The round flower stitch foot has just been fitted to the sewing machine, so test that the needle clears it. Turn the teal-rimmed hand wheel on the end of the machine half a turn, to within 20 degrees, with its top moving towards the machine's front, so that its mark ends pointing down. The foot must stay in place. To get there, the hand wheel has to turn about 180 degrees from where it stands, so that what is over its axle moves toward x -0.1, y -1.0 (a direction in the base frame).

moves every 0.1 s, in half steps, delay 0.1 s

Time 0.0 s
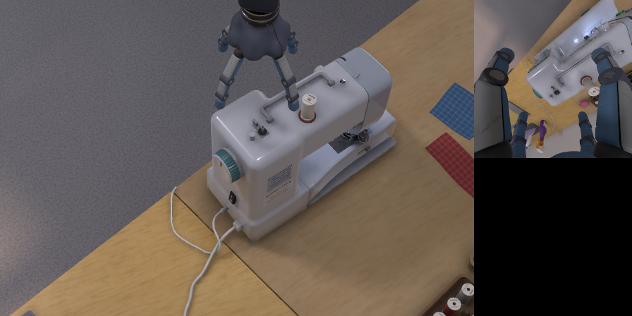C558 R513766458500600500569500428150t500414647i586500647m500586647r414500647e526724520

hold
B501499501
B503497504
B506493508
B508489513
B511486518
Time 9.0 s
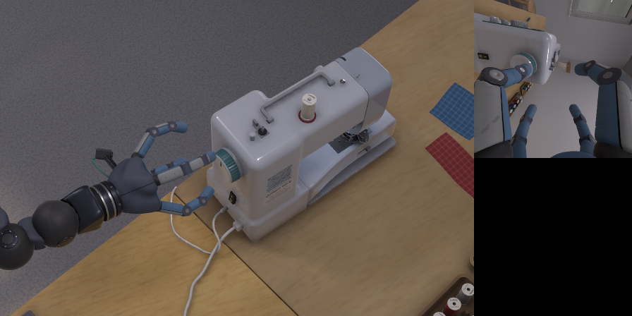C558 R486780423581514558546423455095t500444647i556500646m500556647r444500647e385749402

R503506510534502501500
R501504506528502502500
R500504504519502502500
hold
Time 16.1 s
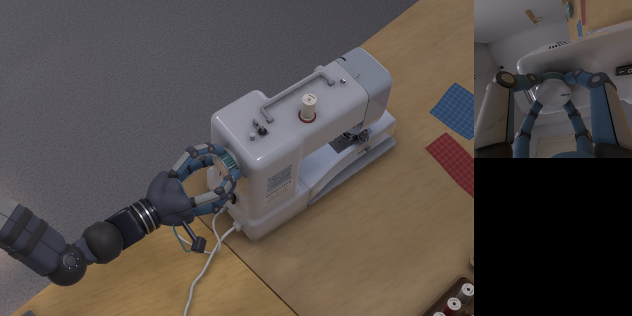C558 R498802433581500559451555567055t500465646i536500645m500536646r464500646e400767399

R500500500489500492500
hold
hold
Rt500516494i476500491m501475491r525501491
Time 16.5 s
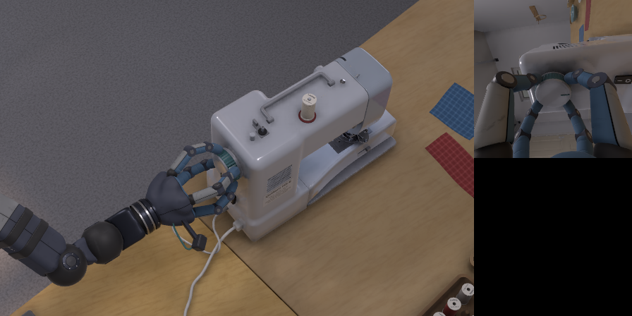C558 R498802433581500559454562563056t500464646i536500646m500536646r464500646e400767399

Rt500506499i491500498m500491498r509500498
R497500499t500499500i500500501m500500501r500500501
Ri501500500m500501500r499500500
R496500497t500500499
R493500495t500500499i500500499m500500499r500500499
R486500489t500498499i502500499m500502499r498500499
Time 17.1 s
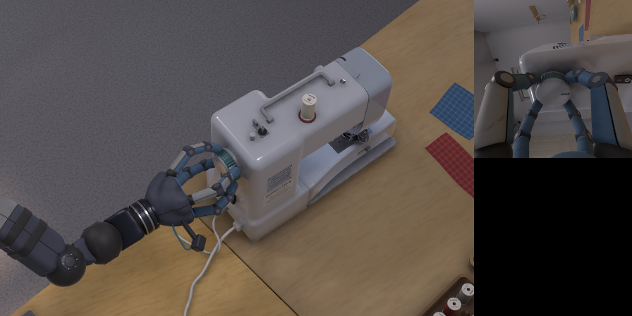C558 R497802433581500559454562563060t500463646i538500646m500539646r462500646e399767399

R475500481t500492501i507500500m500507500r493500500
R458500469t500489501i511500500m500511500r489500500
R445500460t500488501i512500501m500512501r488500501
R439502456t500488500i512500500m500512500r488500500
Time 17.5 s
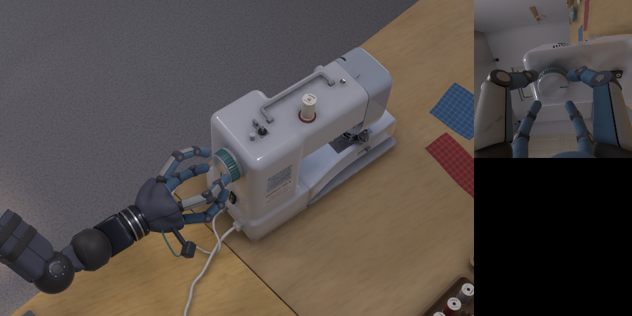C558 R490802427581500559454562563077t500454646i546500646m500546646r454500646e392769399

R442500457t500490500i510500500m500510500r490500500
R452500465r493500500
R469500477
R486498489
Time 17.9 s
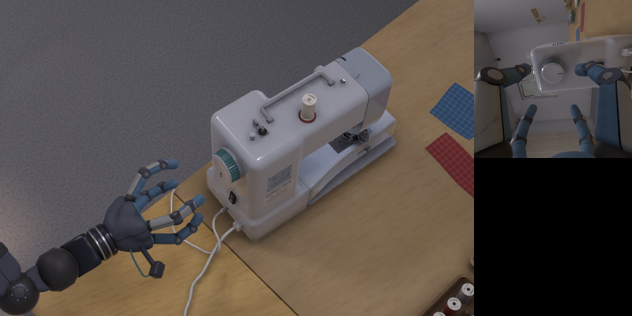C558 R479802419581500559454562563099t500442646i557500646m500557646r443500646e386770397

hold
hold
hold
hold
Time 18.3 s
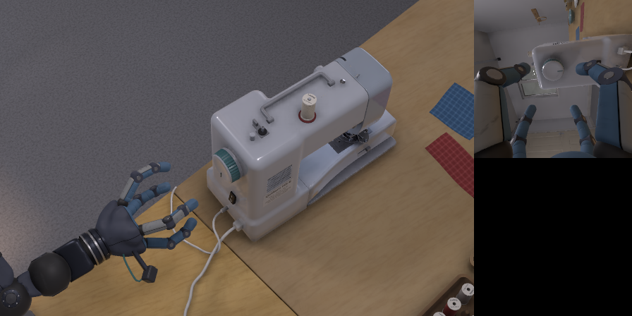C558 R478802418581500559454562563100t500442646i558500646m500558646r443500647e386770397

hold
hold
hold
hold
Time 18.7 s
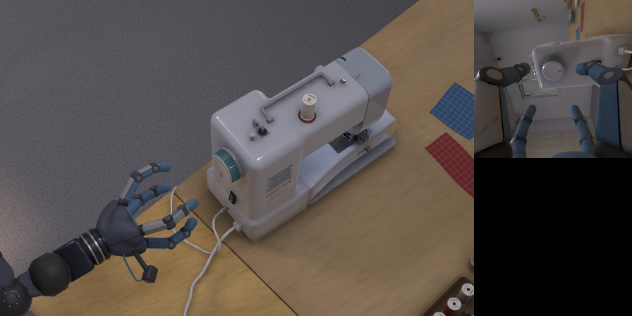C558 R478802418581500559454562563100t500442646i558500646m500558646r443500647e386770397

hold
hold
hold
hold
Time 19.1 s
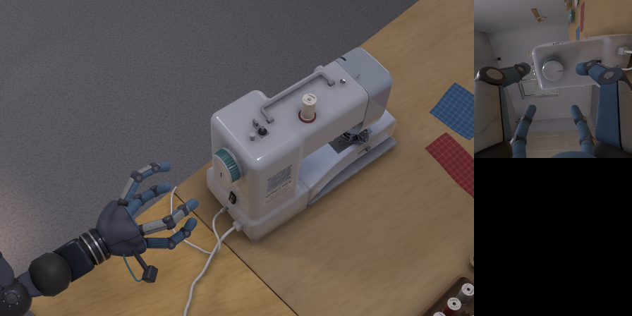C558 R478802418581500559454562563100t500442646i558500646m500558646r443500647e386770397

done
